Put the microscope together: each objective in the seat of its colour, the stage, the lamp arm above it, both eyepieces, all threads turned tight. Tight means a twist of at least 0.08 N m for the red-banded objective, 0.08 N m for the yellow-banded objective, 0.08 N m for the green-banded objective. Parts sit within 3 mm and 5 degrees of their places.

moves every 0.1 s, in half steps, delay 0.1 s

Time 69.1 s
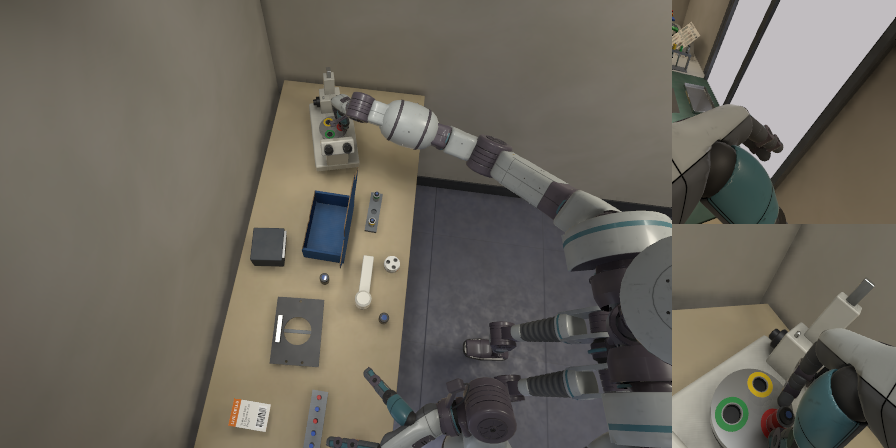C568 R501854502500600501464499593014t516534653i529580655m509556587e619813438 L506734249423546543548498588119t521514652i530370654m506370654e572795175

Rt486509500i513492500
Rt494509500i507492500
Rt502510500i499491499
Rt508511499i494489497
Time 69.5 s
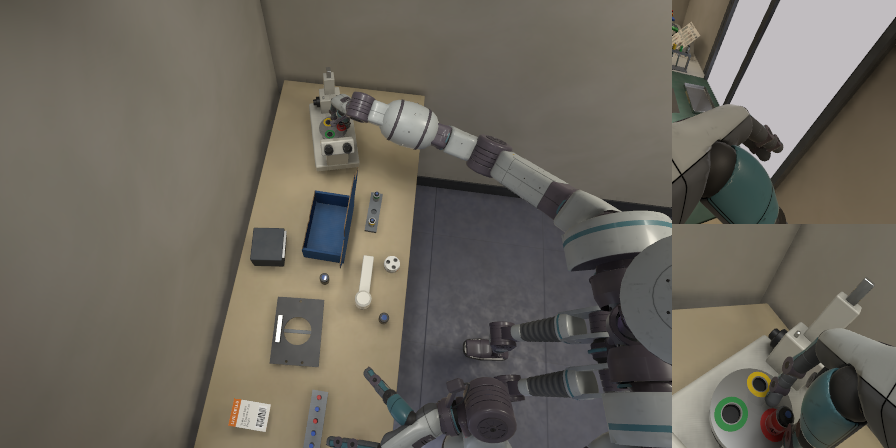C568 R501854502500600501464499593000t505544653i540570655m509556587e619813438 L506734249423546543548498588119t521514652i530370654m506370654e572795175

Rt509510499i494490497
Rt510506500i496494498
Ri496495498
Rt511505499i495495498
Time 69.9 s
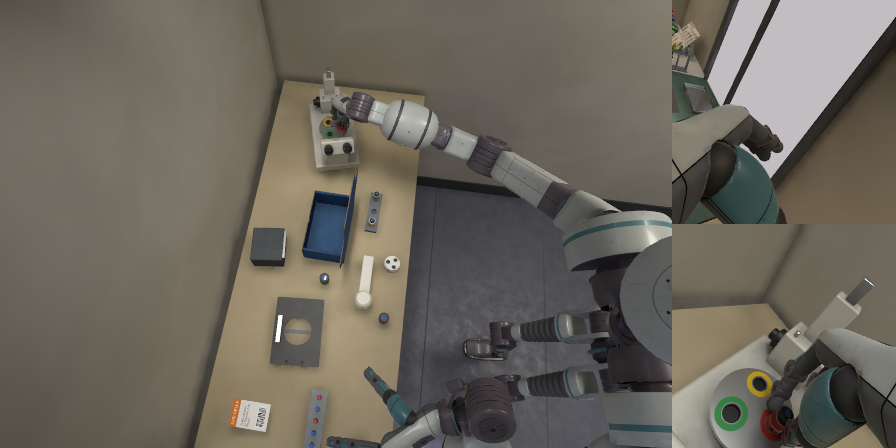C568 R501854502500600501464499593000t507544654i536569655m509556587e619813438 L506734249423546543548498588119t521514652i530370654m506370654e572795175

Rt512506498i494495497
Rt513506498i494495497
Rt513508498i494494497
Rt512509497i494493497
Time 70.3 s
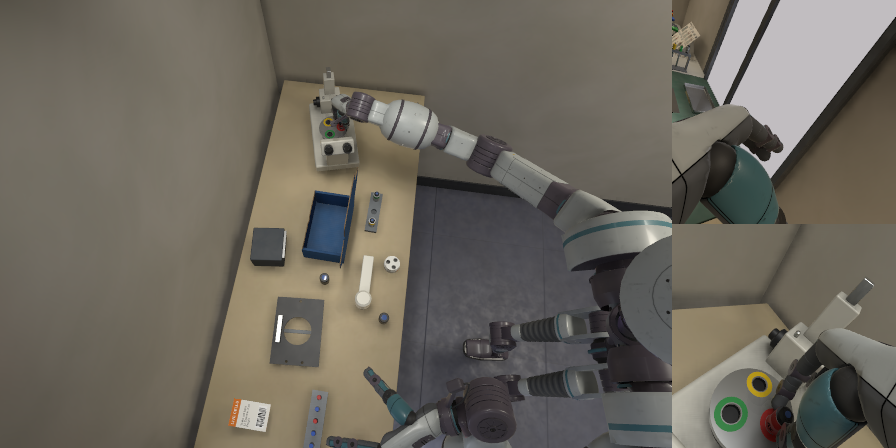C568 R501854502500600501464499593006t514539654i530574655m509556587e619813438 L506734249423546543548498588119t521514652i530370654m506370654e572795175

Rt511511497
Ri498491497
Rt503499499i499503500
Rt501496499i499506500
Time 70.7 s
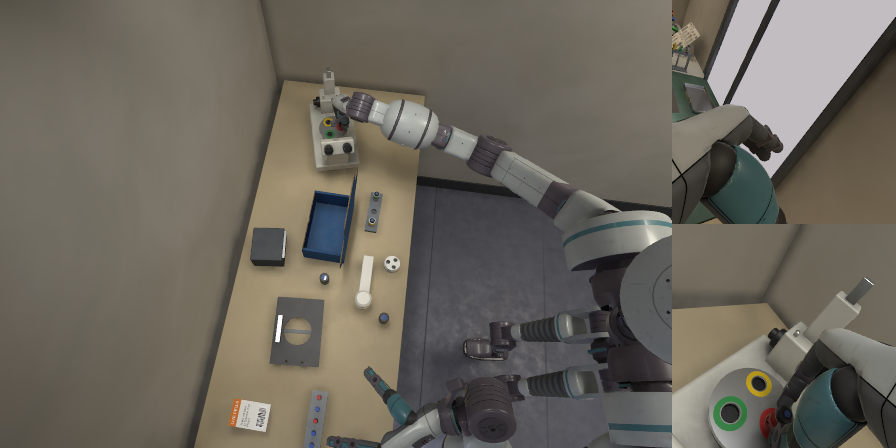C568 R501855502500600501464499593009t520537654i524576655m509556587e619813438 L506734249423546543548499588119t521514652i530370654m506370654e572795175

R498500499t499497499i502505500
Rt493499500i507501500
Rt487504500i513496500
Rt485508500i514492500
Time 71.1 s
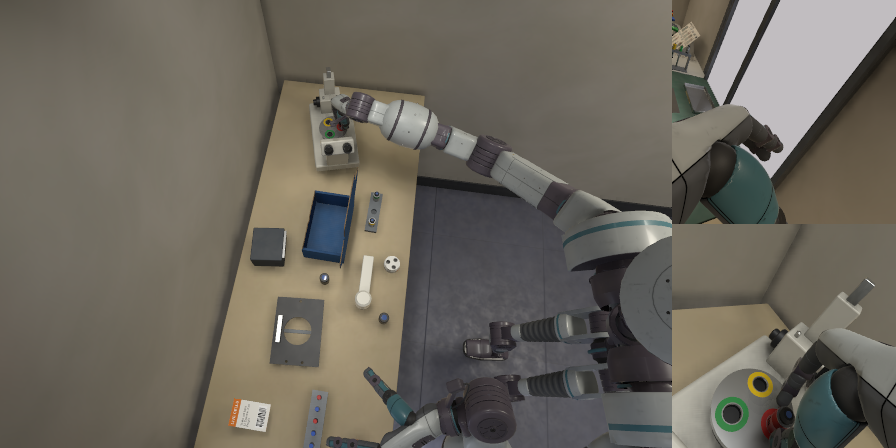C568 R501855502500600501464499593013t513535653i532579655m509556587e619813438 L506734249423546543548498588119t521514652i530370654m506370654e572795175

Rt490509500i509492500
Rt498509500i501492499
Rt506510500i496490498
Rt509511499i494489497
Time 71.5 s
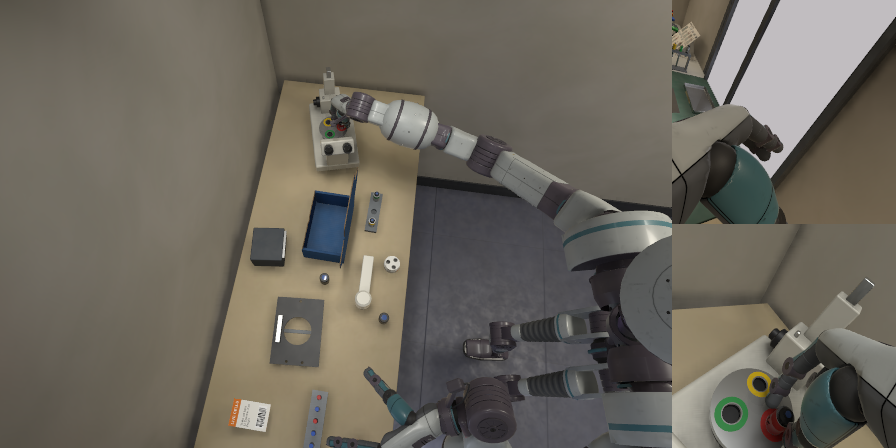C568 R501855502500600501464499593000t505544653i538569654m509556587e619813438 L506734249423546543548498588119t521514652i530370654m506370654e572795175

Rt510507499i496494498
Rt510506499i496495498
Ri495495498
Rt511506499i495495498
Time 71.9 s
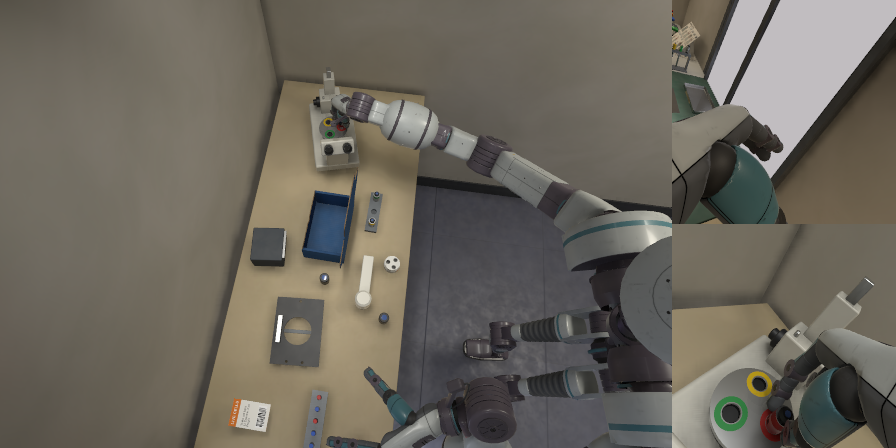C568 R501855502500600501464499593000t508543653i536570655m509556587e619813438 L506734249423546543548498588119t521514652i530370654m506370654e572795175

Rt512507498i494495497
Rt513507498i494495497
Rt513509497i494494497
Rt512510497i495492497
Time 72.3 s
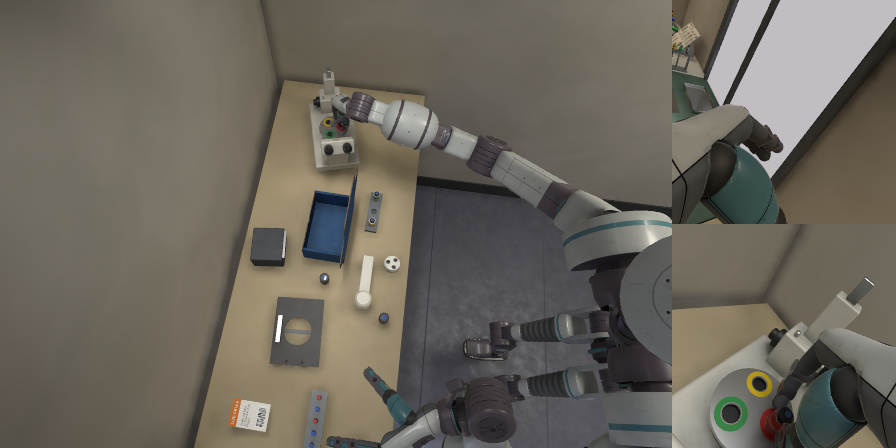C568 R501855502500600501464499593007t515538654i528575655m509556587e619813438 L506734249423546543548499588119t521514652i530370654m506370654e572795175

Rt510511497
Rt505500500i497502500
Rt504497500i499505500
Rt503496500i500506500
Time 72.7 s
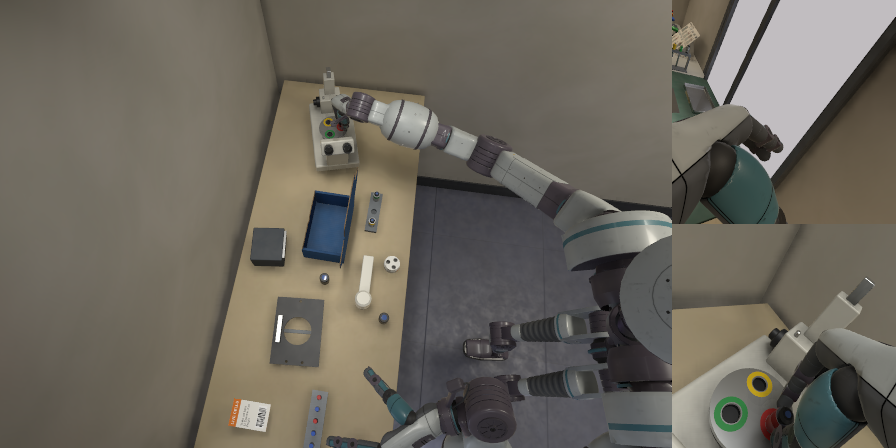C568 R501855502500600501464499593011t519535654i524578655m509556587e619813438 L506734249423546543548499588119t521514652i530370654m506370654e572795175

Rt497498499i505503500
Rt489502499i510499500
Rt485507500i514493500
Rt487509500i512491500
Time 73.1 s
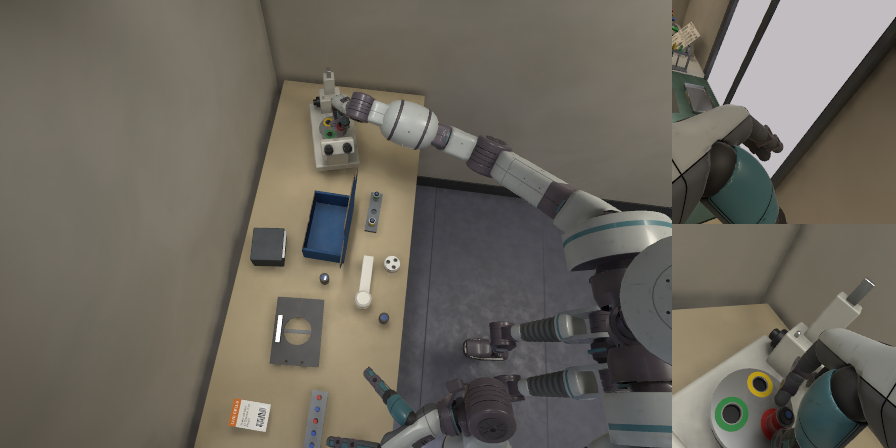C568 R501855502500600501464499593011t510536653i535578655m509556587e619813438 L506734249423546543548498588119t521514652i530370654m506370654e572795175

Rt495509500i505491499
Rt503510499i497491498
Rt509511499i494490497
Rt510507500i495493498
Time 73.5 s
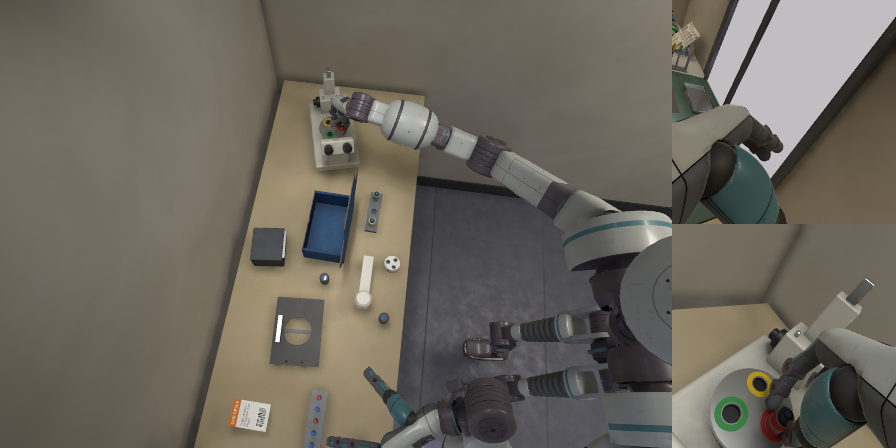C568 R501855502500600501464499593000t506546653i538568654m509556587e619813438 L506734249423546543548498588119t521514652i530370654m506370654e572795175

Rt509505500i496495499
Rt509504499i496495498
Rt510504499i495495498
Rt512504499i495496498
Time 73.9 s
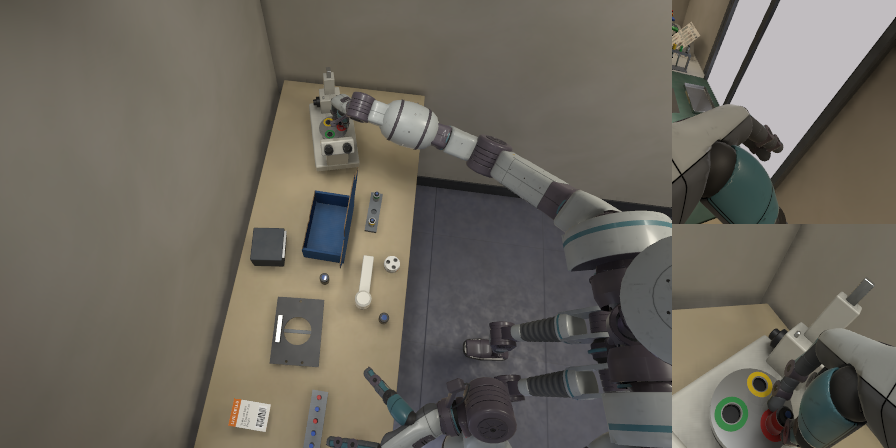C568 R501855502500600501464499593000t508544653i535569654m509556587e619813438 L506734249423546543548498588119t521514652i530370654m506370654e572795175

Rt513505498i494496497
Rt514506498i494495497
Rt514508498i494494498
Rt513510498i495493498
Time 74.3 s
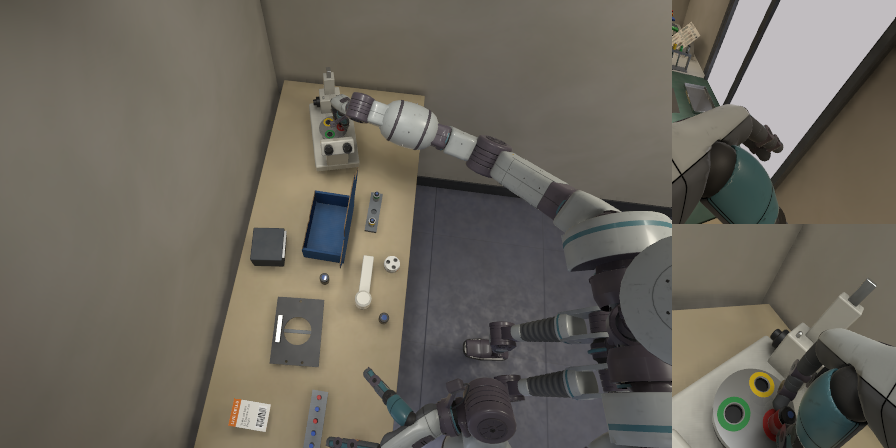C568 R500855502500600501463499593006t514538653i528574655m509556587e619813438 L506734248423547543548498588119t521514652i530370654m506370654e572795175

Rt508511497
Rt504506498i499496498
Rt502498499i499503499
Rt502496500i499506500
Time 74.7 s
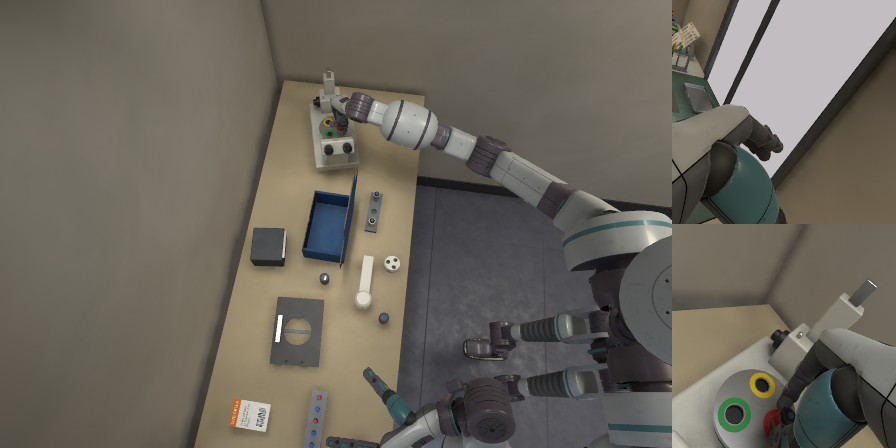C568 R501855502500600501463499593009t520536653i524576654m509556587e619813438 L506734249423547543548498588119t521514652i530370654m506370654e572795175

R504500501500502500500
R502500501
R500500500
hold
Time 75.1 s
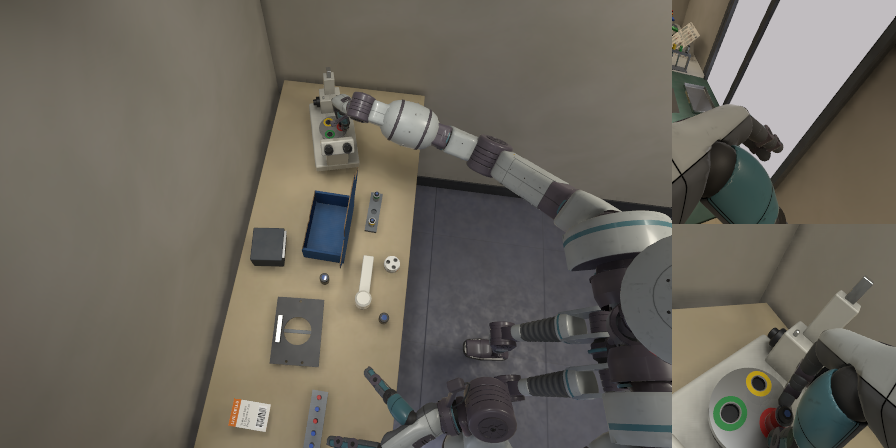C568 R501855502500600501464499593014t521534653i524580655m509556587e619813438 L506734249423546543548499588119t521514652i530370654m506370654e572795175

hold
Ri499501500m500499504
Rt501500500i499502500m500498505
Rt501501500i499500500m500499505
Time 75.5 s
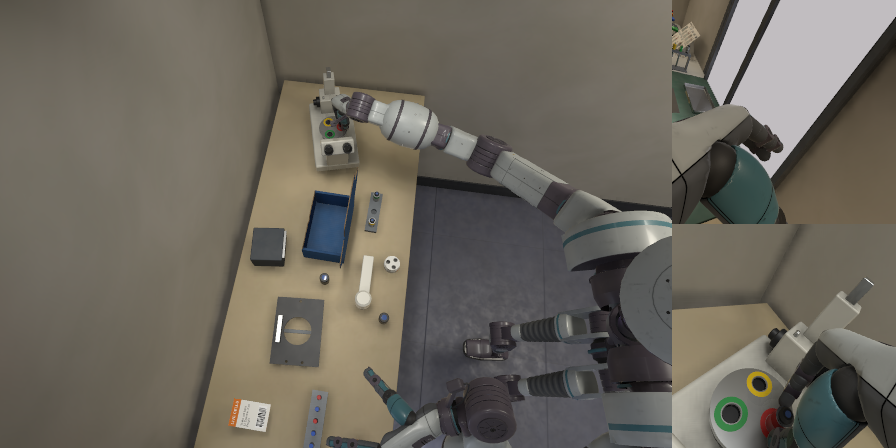C568 R501855502500600501464499593014t521534653i523582655m509555590e619813438 L506734249423546543548498588119t521514652i530370654m506370654e572795175

Rt501505500i501496500
R500500500500502500500t500505500
R500500500500504500500t500501500i501495500
Rt500499500i500496500
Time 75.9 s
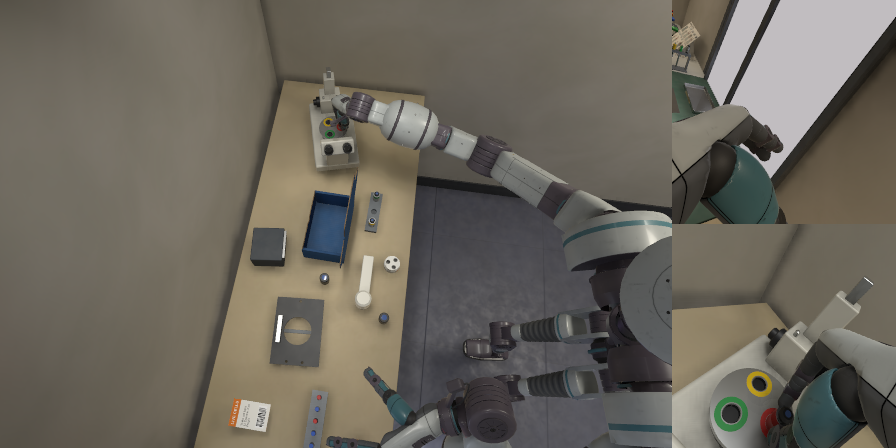C568 R501854502500600501465499594010t521536653i524578655m509555593e619813438 L506734249423546543548498588119t521514652i530370654m506370654e572795175

R500502500500504500500t500502499i500499499
R500502500500504500500t501512497i501491497m500500498
R500500500500508500500t502521494i503483494m500499496
R500500500500514500500t503524493i504479493
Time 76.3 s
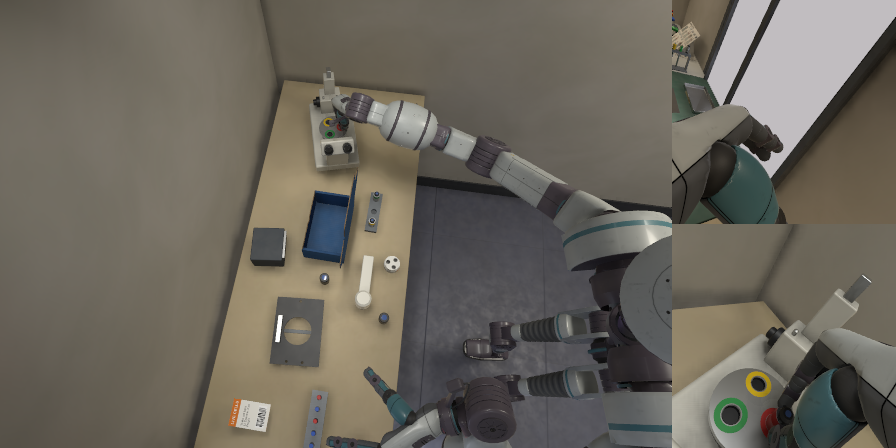C568 R501855502500600501469499595007t521537653i524576654m509554591e618813437 L506734249423547543548498588119t521514652i530370654m506370654e572795175

R498500499500520500500i503480493m500500496
R498498499500520500500m500500496
R498500499500520500500m500500496
R499500502501520498500m500500496
